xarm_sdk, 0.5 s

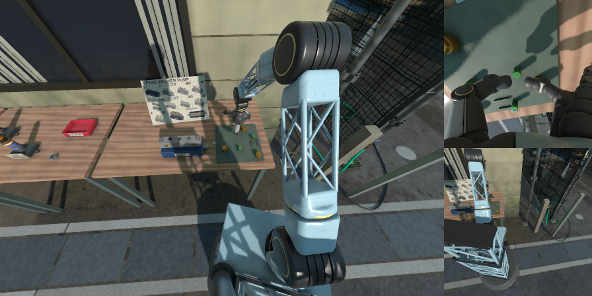R 690 272 876, -1 0 -100, 100 -3 -1, 22, tips 0 -24 157, 30 125 157, 0 22 160, -30 122 159. Base. Camera 10 220 1626, 56 13 -82, 23 -97 0
arm.set_servo_cartesian([690.1, 271.8, 875.9, -179.5, -0.1, 88.1])
arm.set_gripper_position(123)
arm.move_thumb(0.0, -23.6, 157.4)
arm.move_index(30.3, 125.0, 156.7)
arm.move_middle(0.0, 21.8, 160.1)
arm.move_ring(-30.3, 122.4, 159.1)
base.move(0.0, 0.0, 0.0)

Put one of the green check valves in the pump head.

arm.set_servo_cartesian([689.3, 271.4, 854.9, -179.5, -0.1, 88.1])
arm.set_gripper_position(76)
arm.move_thumb(0.0, -19.6, 157.4)
arm.move_index(30.3, 125.3, 156.5)
arm.move_middle(0.0, 16.7, 160.1)
arm.move_ring(-30.3, 124.4, 157.1)
